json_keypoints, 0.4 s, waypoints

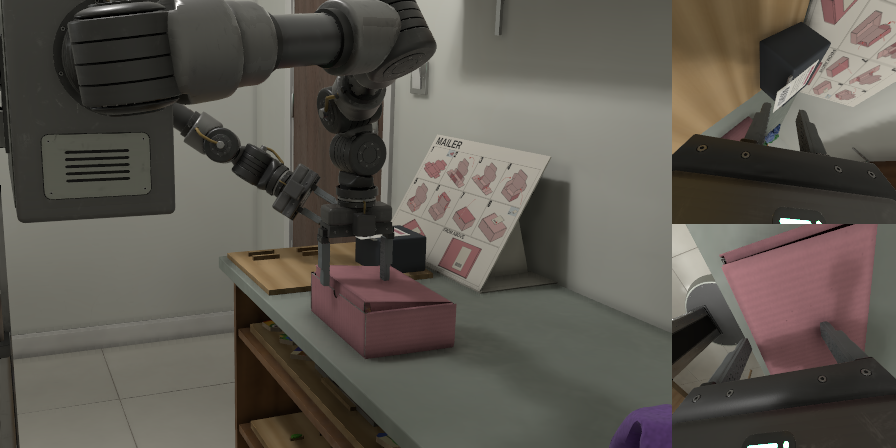R 482 70 893, 0 0 -100, 100 -5 0, 97. L 585 405 921, 67 -58 -46, 57 -1 82, 36. Camera -58 -1097 1264, 39 90 -22, 92 -39 2
{"right": {"points": [481.5, 70.1, 1012.6, 423.8, 73.1, 892.3, 540.4, 66.8, 892.9]}, "left": {"points": [504.9, 474.8, 976.3, 600.8, 404.5, 944.0, 569.1, 404.8, 897.8]}}

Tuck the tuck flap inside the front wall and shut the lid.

{"right": {"points": [477.7, 69.9, 1010.6, 420.8, 73.5, 890.7, 534.3, 65.9, 890.5]}, "left": {"points": [506.8, 475.2, 974.2, 604.2, 405.6, 943.2, 570.9, 405.8, 894.5]}}
